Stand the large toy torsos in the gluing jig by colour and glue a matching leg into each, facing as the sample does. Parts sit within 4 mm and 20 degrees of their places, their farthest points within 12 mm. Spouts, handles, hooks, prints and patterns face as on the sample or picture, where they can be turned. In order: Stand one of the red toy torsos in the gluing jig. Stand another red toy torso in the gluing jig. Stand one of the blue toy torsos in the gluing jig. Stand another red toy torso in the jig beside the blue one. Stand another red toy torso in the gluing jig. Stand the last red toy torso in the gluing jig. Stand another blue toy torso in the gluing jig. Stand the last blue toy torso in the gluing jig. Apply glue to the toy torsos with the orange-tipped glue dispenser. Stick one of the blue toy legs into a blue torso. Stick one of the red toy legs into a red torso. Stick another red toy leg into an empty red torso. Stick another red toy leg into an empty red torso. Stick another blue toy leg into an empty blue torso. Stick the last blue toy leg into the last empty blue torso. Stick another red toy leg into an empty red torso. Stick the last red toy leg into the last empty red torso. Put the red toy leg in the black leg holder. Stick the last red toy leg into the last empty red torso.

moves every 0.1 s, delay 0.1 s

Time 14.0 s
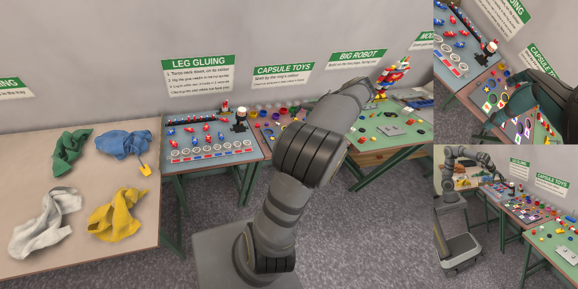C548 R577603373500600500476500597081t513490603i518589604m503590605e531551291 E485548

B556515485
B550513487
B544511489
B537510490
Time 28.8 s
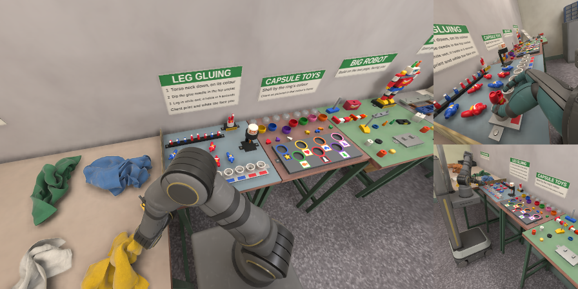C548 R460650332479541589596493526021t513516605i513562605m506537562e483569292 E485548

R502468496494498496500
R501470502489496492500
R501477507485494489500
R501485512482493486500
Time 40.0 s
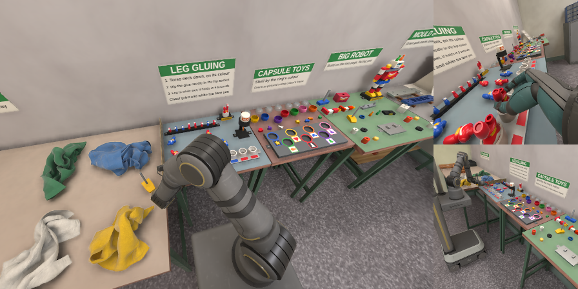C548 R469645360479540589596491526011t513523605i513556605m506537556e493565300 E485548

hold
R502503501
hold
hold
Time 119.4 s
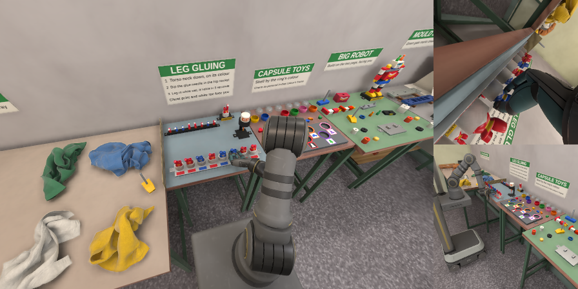C548 R520649371477516596403505476010t514523605i513554606m506537555e537564313 E485548

hold
Rt499504499
Rt500502499i501497499
Rt500499500i500499500m500500499
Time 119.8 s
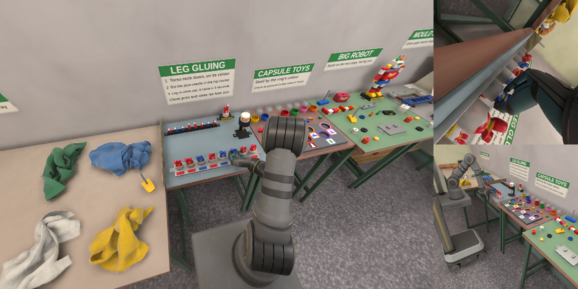C548 R520649371477516596403505476010t513523605i513555606m506537556e537564314 E485548

Ri500501500
Rt500498500i500501500
R500500500t500497500i500502500
Rt500496500i500502500
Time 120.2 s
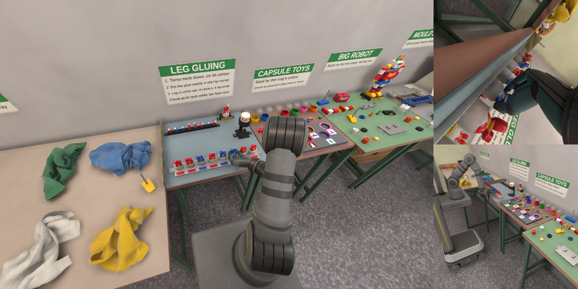C548 R520649371477516596403505476012t514522605i512556606m506537556e537564314 E485548

Rt500493500i500508500m500500502
Rt500496500i501508499m500499503
Ri500505500m499500505
Rt499500500i500501500m499500505
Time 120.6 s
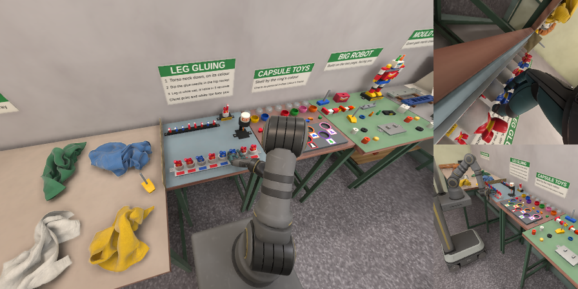C548 R520649371477516596403505476021t513516605i512563606m506536557e537564314 E485548

R501499497i500498500
R502498491m500500502
R503493487
R503485487
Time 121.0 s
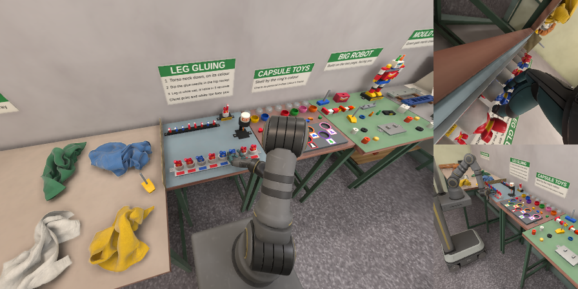C548 R520649370477516596403505476021t513516605i513563605m505536562e537564313 E485548

R502474495502501499500
R500463507507503496500
R498456520511506493500
R496453530513509489500
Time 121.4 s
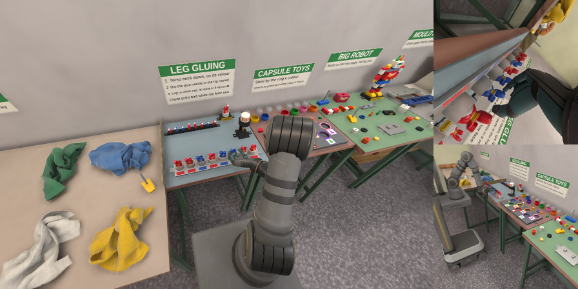C548 R521640369479513597403508478021t513516605i513563605m505536562e536557304 E485548

R495453535512513487500
R494455536509517487500
R494460535505520488500
R494467534501522490500
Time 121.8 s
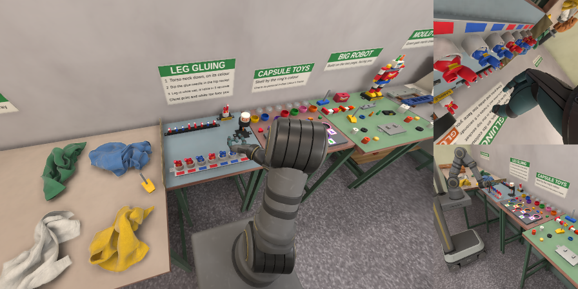C548 R520627378491503600403522491021t512516605i513563605m505536562e533551295 E485548

R494476533496522491500
R494485532492522493500
R494492529488521496500
R494497524485521499500
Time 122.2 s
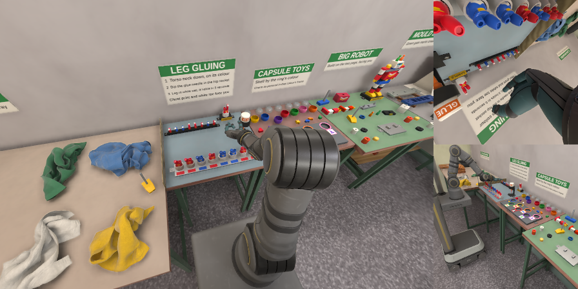C548 R519618390516504599407533513021t512516605i513563605m505536562e530548286 E485548

R495498518484520501500
R496498511483519503500
R497498505482517505500
R497498500481516507500
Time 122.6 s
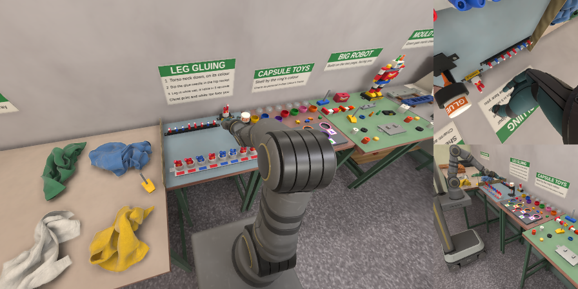C548 R518618396537520591411537529021t512516605i513563605m505536562e527548285 E485548

R500497499481515509500
R503497500481514510500
R509497506482514512500
R514497514482515513500
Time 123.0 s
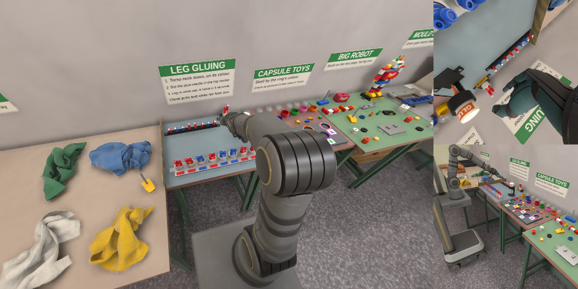C548 R519617396550544575414536537021t512516605i513563605m505536562e528548285 E485548

R517496522483514514500e512508526
R520496527485513515500
R523496529486512517500
R524496529487511519500
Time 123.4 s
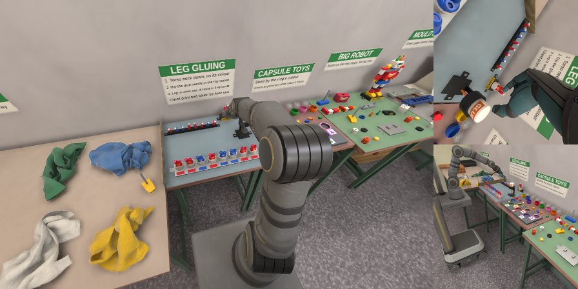C548 R523617401553562559415531543021t512516605i513563605m505536562e530550291 E485548

R523496527487510520500
R523496525488508521500
R521496521489505522500
R520497516490503523500
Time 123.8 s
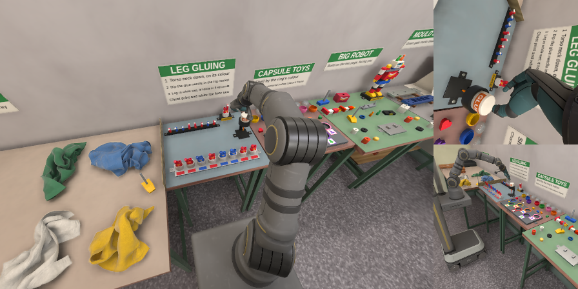C548 R530617409543580542415520550021t512516605i513563605m505536562e536555302 E485548

R517497510491501522500
R513498504492500519500
R508498501494500514500
hold
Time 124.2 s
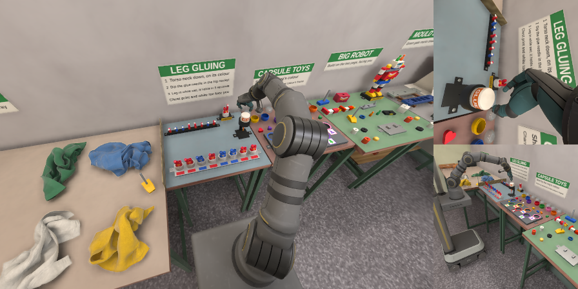C548 R535616412523592532414504550021t512516605i513563605m505536562e543562309 E485548

hold
hold
hold
hold
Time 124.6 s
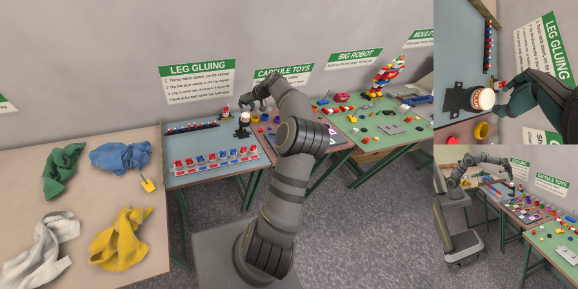C548 R536616412517594529414500550021t512516605i513563605m505536562e545563310 E485548

Rt500497501i500504501m500500504
Rt500489501i501513501m499504518
Rt500480500i503520500m498523536
Rt500478498i503520498m499544538
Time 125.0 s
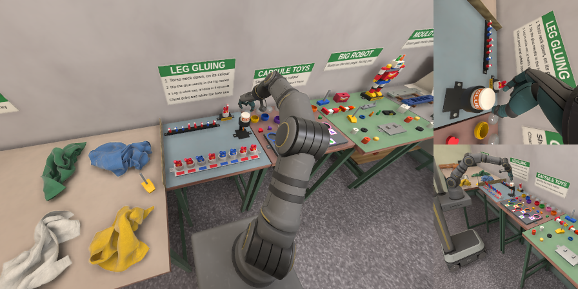C548 R536616412517594529414500550027t512513605i513568606m505536568e545563310 E485548

Rt500483497i503513498m499544524
Ri503507498m500534507
Rm500517500
hold
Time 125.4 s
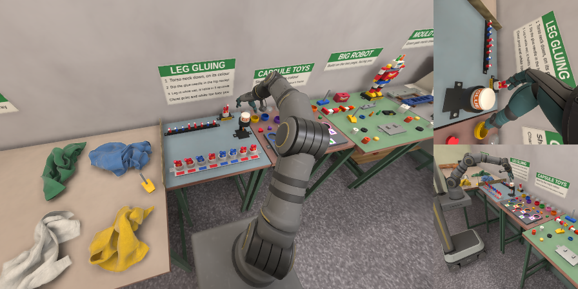C548 R536616412517594529414500550081t512491603i517587605m503581606e545563310 E485548

Ri500501500
hold
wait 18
R501509499t500507502i500495501m500497500
R501518498t500511502i500492501m500492500
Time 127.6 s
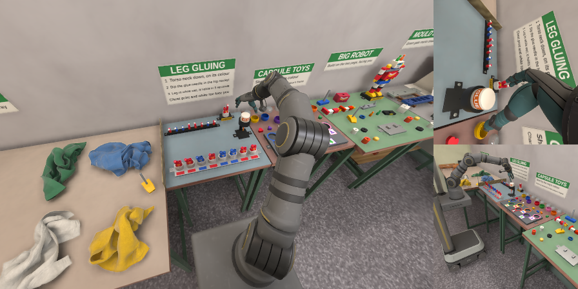C548 R536616412517594529414500550081t512490603i518589604m503589605e545563310 E485548

R500525498501500499500i500492501m500488500
R500526499i500494500m500495500
R499524500t500503500i500495500m500495500
R500520500500500500500t500502500i500498500m500499500
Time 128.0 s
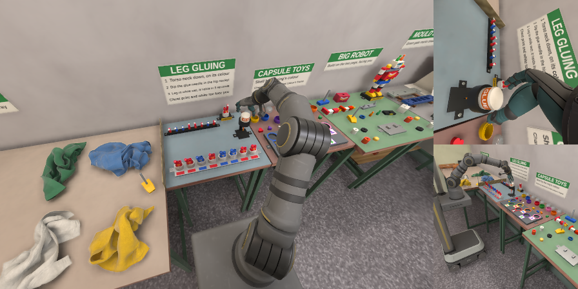C548 R536623412518594530414500550067t512500605i518580605m504579605e546563310 E485548

R500514500t500500499i500498500m500498500
R500509500t500502500i500498500
Ri500497500m500499500
Rt501500500i501500500m500499500
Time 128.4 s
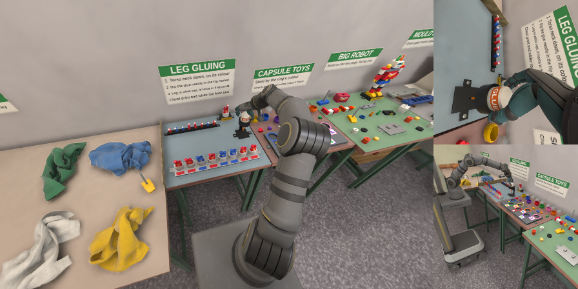C548 R536628412518594530414500550063t512502604i517577605m504578605e547564311 E485548

Rt500499500i500501500
Rt500499500
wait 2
Rt500505500i500495500m500495500
hold
Ri500495500m500495500
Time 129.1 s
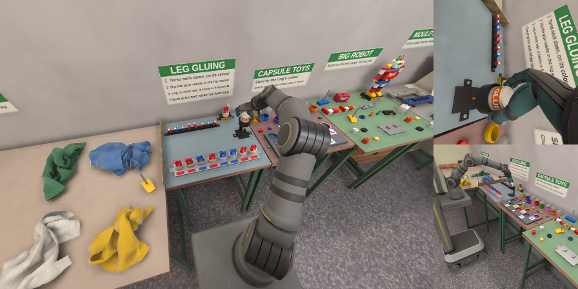C548 R536628412518594530414500550058t513504605i517574605m504575605e547565311 E485548

Rt500504500i500495500m500495500
Rt500504500i500495500m500495500
Rt500504500i500495500m500495500
Rt500504500i500495500m500495500
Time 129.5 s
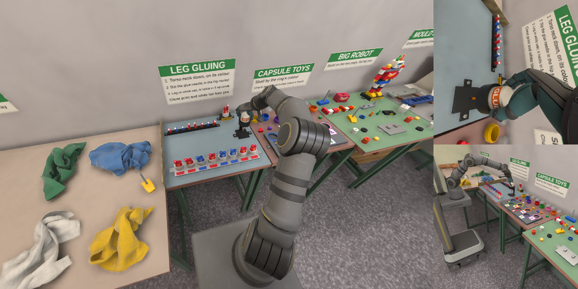C548 R536628412518594530414500550048t513509605i517568605m504569605e547565311 E485548

Rt500504500i500495500m500495500
Rt500504500i501500500m500495500
Rt500503500i500498500m500499500
R501500500t500511499i500493499m500498499
Rt501519497i499487498m500495498
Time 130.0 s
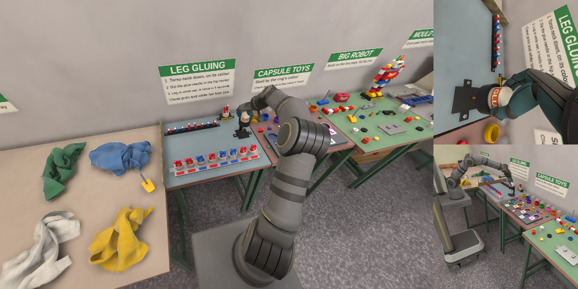C548 R536628412517594530414500550042t513511605i518566605m504565606e547565311 E485548

R501497500t501521496i500486497m500493498
R500493500t501521496i500485497m500492498
R500484500m500492498
R500474500
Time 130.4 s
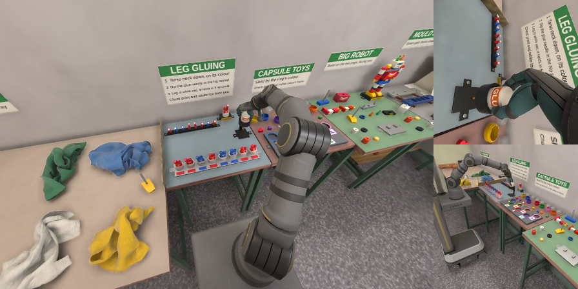C548 R536627412517594530414500550040t512513605i518564605m503564605e547565311 E485548

R500463500
R500455500
R499451500
R499451500
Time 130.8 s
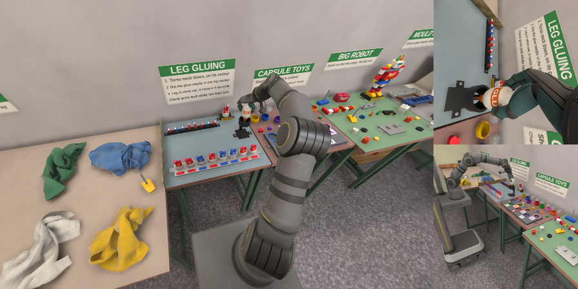C548 R536616412518594530414500550039t512512605i518564605m503564605e545563310 E485548

R498460498
R494474495
R485488489t503521495i499486497
R473496481
